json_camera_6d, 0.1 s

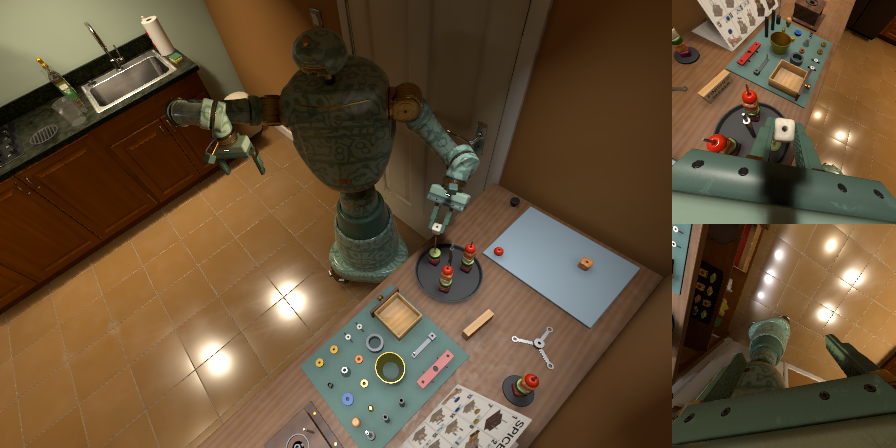R -287 -168 1063, 19 57 80, -97 -3 24, 110. L 311 9 1041, -26 92 30, -81 -38 45, 26. Base. Camera 1980, -19 -57 -80
{"right": {"position": [-0.287, -0.168, 1.063], "rotation": [-0.159, 0.822, -0.547, -0.969, -0.026, 0.244], "gripper": 0.110}, "left": {"position": [0.311, 0.009, 1.041], "rotation": [-0.529, 0.121, -0.840, -0.808, -0.376, 0.454], "gripper": 0.026}, "base": [0.000, 0.000, 0.000]}

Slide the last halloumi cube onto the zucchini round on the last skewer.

{"right": {"position": [-0.287, -0.168, 1.063], "rotation": [-0.159, 0.822, -0.547, -0.969, -0.026, 0.244], "gripper": 0.110}, "left": {"position": [0.311, 0.011, 1.043], "rotation": [-0.529, 0.120, -0.840, -0.808, -0.376, 0.454], "gripper": 0.024}, "base": [0.000, 0.000, 0.000]}
